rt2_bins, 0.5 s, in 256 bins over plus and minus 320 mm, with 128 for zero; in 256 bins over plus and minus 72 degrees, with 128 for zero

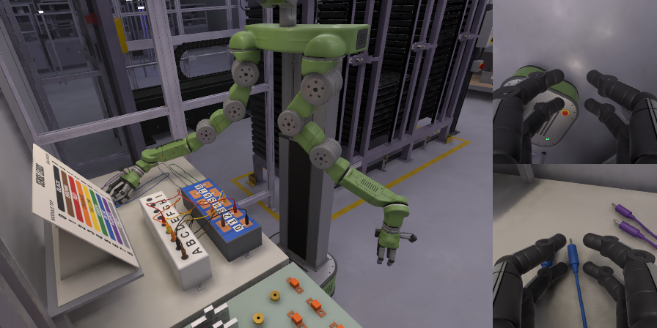R 695 -444 847, 89 16 -42, 18 -98 1, 17, tips 19 -16 146, 18 17 146, -18 17 147, -18 -16 146. L 4 489 670, 0 1 -100, 89 47 0, 24, tips 18 20 146, 18 -20 147, -18 -20 147, -18 20 147. Base. Camera 917 777 1586, -56 -67 -49, -75 66 -6

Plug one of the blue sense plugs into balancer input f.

0 128 128 128 128 128 128 247 128 132 128 128 125 128 128 125 128 128 131 128 128 128 128 128 128 128 208 128 128 128 128 128 128 128 128 128 128 128 128 128 128 128
